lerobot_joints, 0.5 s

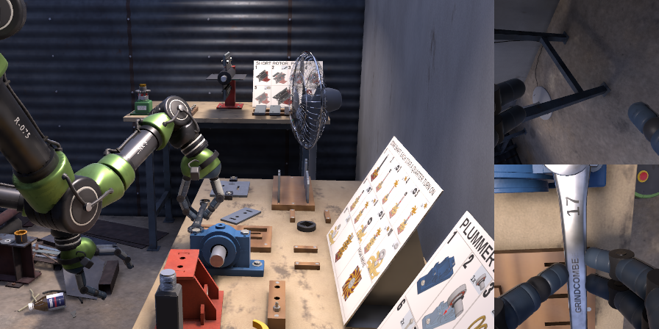R joints -48 24 89 -34 -94 -126, 485 144 901, -4 -2 -100, -97 25 3, 11, tips 0 -15 145, 12 14 146, -12 13 146. L joints 3 -42 116 1 -68 10, 282 244 711, 70 14 -70, -68 -19 -71, 80, tips 0 50 145, 12 -48 146, -12 -48 146. Torso joints 612. Base. Camera 287 -1050 1350, 24 93 -27, 97 -25 0
{"right_j1.pos": -48.3, "right_j2.pos": 24.3, "right_j3.pos": 88.7, "right_j4.pos": -34.2, "right_j5.pos": -94.0, "right_j6.pos": -126.1, "right_grip.pos": 9, "right_thumb_x.pos": 0.0, "right_thumb_y.pos": -14.6, "right_thumb_z.pos": 144.8, "right_index_x.pos": 11.5, "right_index_y.pos": 14.0, "right_index_z.pos": 146.1, "right_middle_x.pos": -11.5, "right_middle_y.pos": 12.8, "right_middle_z.pos": 146.1, "left_j1.pos": 3.1, "left_j2.pos": -42.2, "left_j3.pos": 115.9, "left_j4.pos": 1.4, "left_j5.pos": -68.1, "left_j6.pos": 10.1, "left_grip.pos": 64, "left_thumb_x.pos": 0.0, "left_thumb_y.pos": 49.7, "left_thumb_z.pos": 145.0, "left_index_x.pos": 11.5, "left_index_y.pos": -47.5, "left_index_z.pos": 146.5, "left_middle_x.pos": -11.5, "left_middle_y.pos": -47.8, "left_middle_z.pos": 146.4, "t1.pos": 612.0, "forward.pos": 0.0, "left.pos": 0.0, "turn_left.pos": 0.0}

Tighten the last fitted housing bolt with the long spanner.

{"right_j1.pos": -47.0, "right_j2.pos": 27.0, "right_j3.pos": 84.5, "right_j4.pos": -36.7, "right_j5.pos": -97.3, "right_j6.pos": -118.8, "right_grip.pos": 0, "right_thumb_x.pos": 0.0, "right_thumb_y.pos": -1.2, "right_thumb_z.pos": 139.5, "right_index_x.pos": 11.5, "right_index_y.pos": -0.1, "right_index_z.pos": 140.1, "right_middle_x.pos": -11.5, "right_middle_y.pos": -0.3, "right_middle_z.pos": 141.0, "left_j1.pos": 3.1, "left_j2.pos": -42.1, "left_j3.pos": 115.8, "left_j4.pos": 1.4, "left_j5.pos": -68.1, "left_j6.pos": 10.1, "left_grip.pos": 64, "left_thumb_x.pos": 0.0, "left_thumb_y.pos": 49.5, "left_thumb_z.pos": 145.0, "left_index_x.pos": 11.5, "left_index_y.pos": -47.8, "left_index_z.pos": 146.5, "left_middle_x.pos": -11.5, "left_middle_y.pos": -48.0, "left_middle_z.pos": 146.4, "t1.pos": 612.1, "forward.pos": -0.1, "left.pos": 0.0, "turn_left.pos": 0.0}
